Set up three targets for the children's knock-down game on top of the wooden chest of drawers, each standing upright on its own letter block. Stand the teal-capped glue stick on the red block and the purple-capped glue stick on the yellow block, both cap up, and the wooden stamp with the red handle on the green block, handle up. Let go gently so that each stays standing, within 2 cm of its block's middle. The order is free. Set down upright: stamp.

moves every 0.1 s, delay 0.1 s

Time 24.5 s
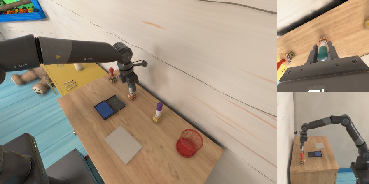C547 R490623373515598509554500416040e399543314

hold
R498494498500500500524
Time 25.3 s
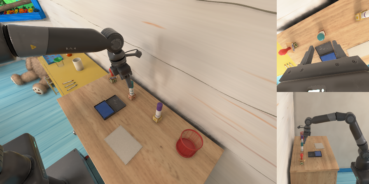C547 R480603366515598510554500416064e387535306

R483472488
R489483493
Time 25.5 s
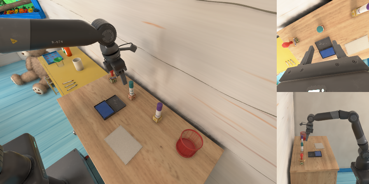C547 R476596364515598510554500416064e383532304

R495493497
hold
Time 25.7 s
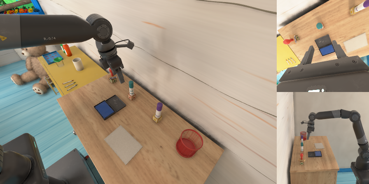C547 R475595363515598510554500416064e382532303

hold
hold
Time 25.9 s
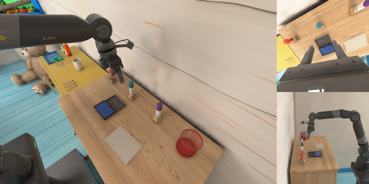C547 R475595363515598509554500416064e382532303

hold
hold
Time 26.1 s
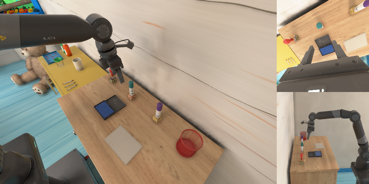C547 R475595363515598509554500416064e382532303

hold
hold
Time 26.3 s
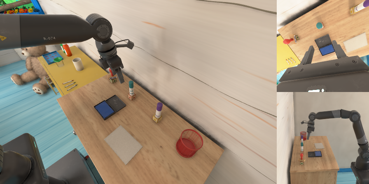C547 R475595363515598509554500416064e382532303

hold
hold
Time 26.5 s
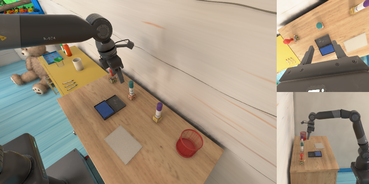C547 R475595363515598509554500416064e382532303

done
